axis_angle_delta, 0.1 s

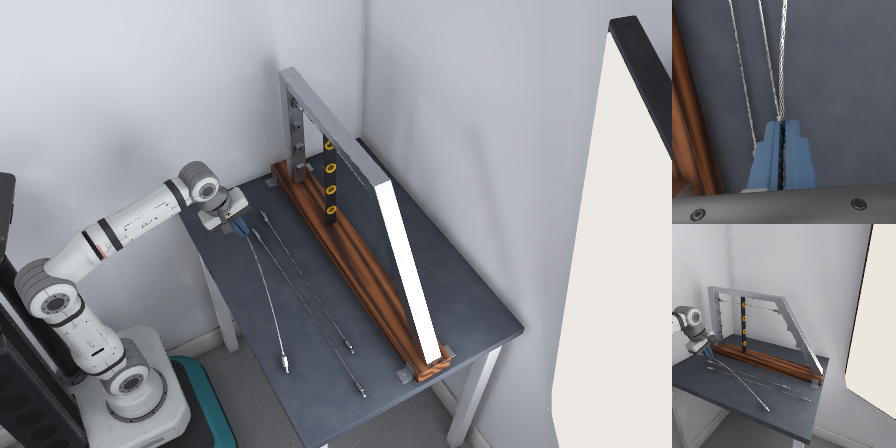R 449 52 127, 33 0 -94, -94 0 -33, 2. Base. Camera 194 -910 1322, 30 56 -77, 88 -48 -1

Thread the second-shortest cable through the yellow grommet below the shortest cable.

position: 2.8 -0.7 3.1; rotation: -0.03 -1.00 0.00 9.8; gripper: 0.0
